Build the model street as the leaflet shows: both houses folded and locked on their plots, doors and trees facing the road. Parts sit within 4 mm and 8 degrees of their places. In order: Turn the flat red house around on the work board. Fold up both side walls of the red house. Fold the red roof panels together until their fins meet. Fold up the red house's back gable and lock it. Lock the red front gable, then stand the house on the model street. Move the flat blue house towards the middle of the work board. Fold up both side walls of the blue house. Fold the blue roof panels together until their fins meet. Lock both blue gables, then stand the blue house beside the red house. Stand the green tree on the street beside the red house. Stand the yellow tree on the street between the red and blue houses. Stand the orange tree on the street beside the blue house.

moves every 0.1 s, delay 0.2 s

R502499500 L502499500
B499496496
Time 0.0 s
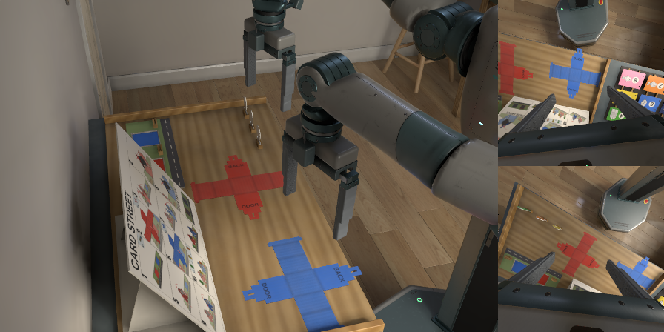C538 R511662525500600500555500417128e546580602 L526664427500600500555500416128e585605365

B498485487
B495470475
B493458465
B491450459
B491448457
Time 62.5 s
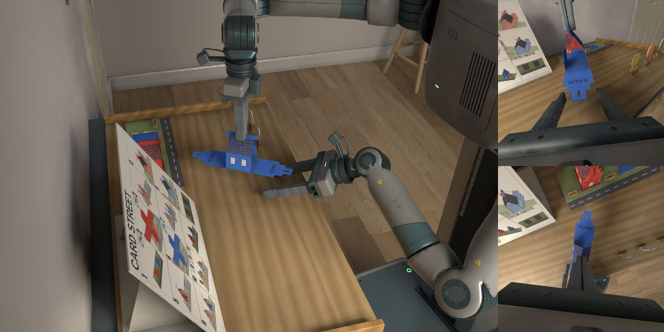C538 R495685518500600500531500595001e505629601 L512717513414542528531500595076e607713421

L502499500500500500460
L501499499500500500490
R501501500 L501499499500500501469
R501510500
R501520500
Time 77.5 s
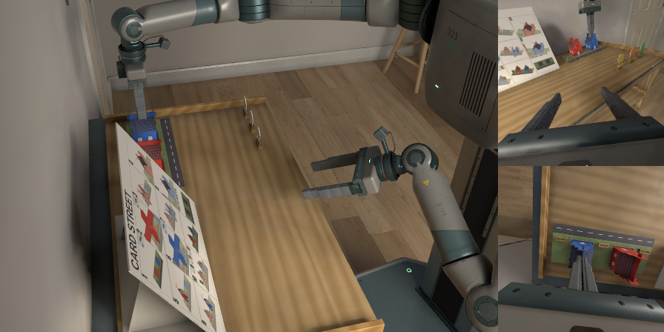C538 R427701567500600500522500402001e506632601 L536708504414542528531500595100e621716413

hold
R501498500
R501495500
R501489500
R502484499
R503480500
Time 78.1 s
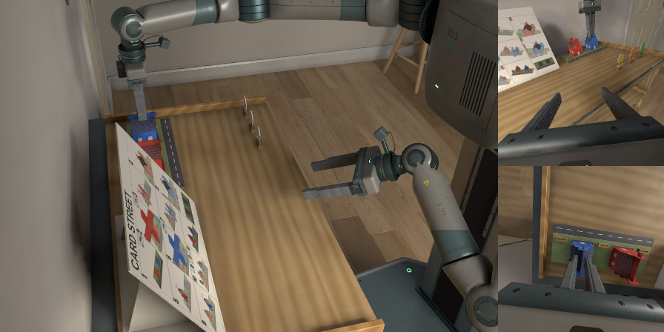C538 R427701567500600500522500402018e506632601 L536708504414542528531500595100e621716413

R508474502501496500504
R515465506501490500500
R528462512500481500500
R542466519500472500500
R554476525500466500500e528491557
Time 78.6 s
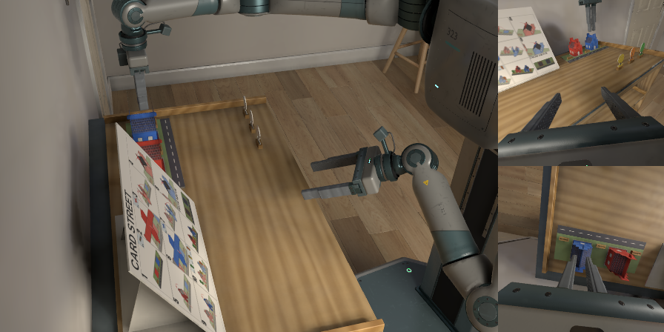C538 R430691568500600500528500404022e506629603 L535708504414542528531500595100e621716413

R562487529500462500500
R566495531500461499500
R568499531500460499500
R568503530500461498500
R567507530500461499500
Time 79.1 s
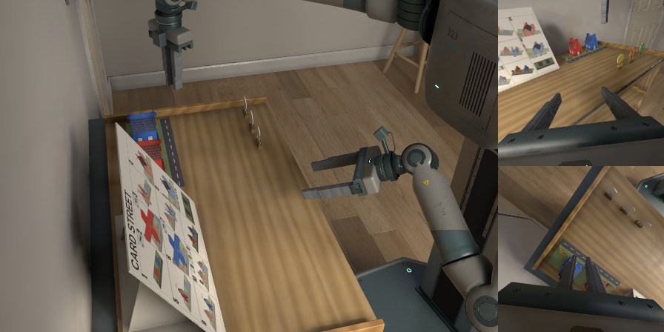C538 R456683579499600500575501434022e523625632 L536708504414542528531500595100e621716413

R566514530500461498500
R565520529500461499500
R563525528500461499500
R560527527500462499500
R552524523500467499500
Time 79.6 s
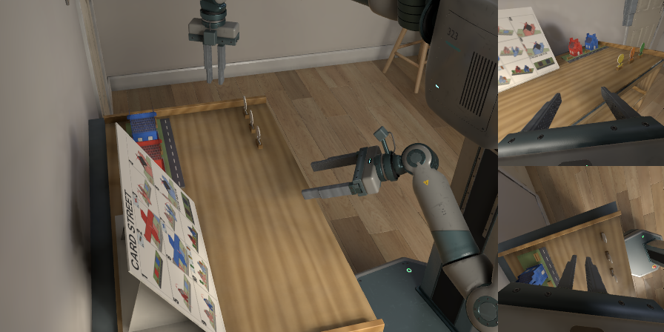C538 R481688590499600500598501480022e540624648 L536708504414542528531500595100e621716413

R540518518500475499500
R526511511500484499500
hold
hold
hold
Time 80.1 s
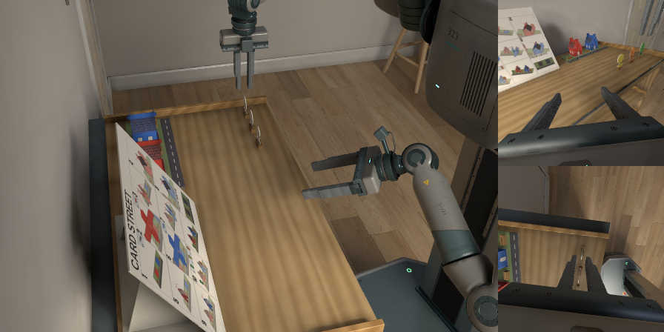C538 R499697598499600500598501521022e558621659 L536708504414542528531500595100e621716413

hold
hold
R502510500
R503522500
R503531500
R502531499
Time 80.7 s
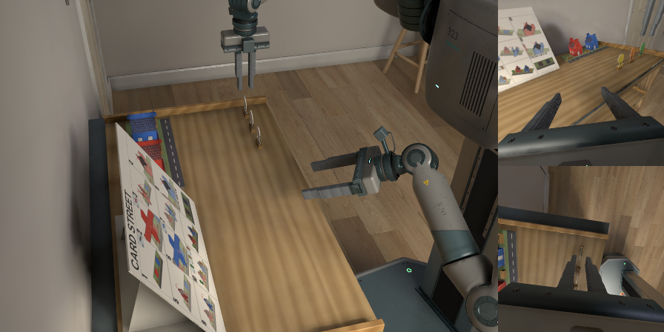C538 R499698598500600500598500521022e558621659 L536708504414542528531500595100e621716413

R501523499
R501514499
R501505500
hold
hold
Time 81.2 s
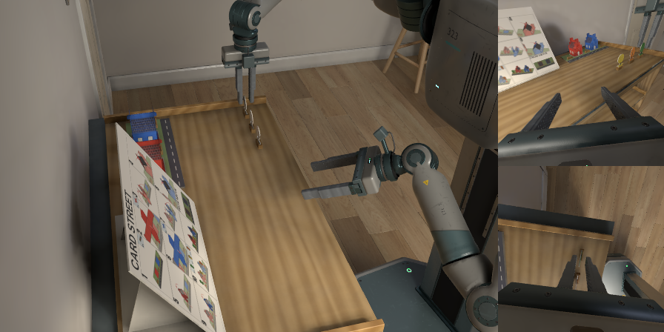C538 R499710598500600500598500521022e556623659 L536708504414542528531500595100e621716413

hold
R501499499500500500478
hold
hold
hold
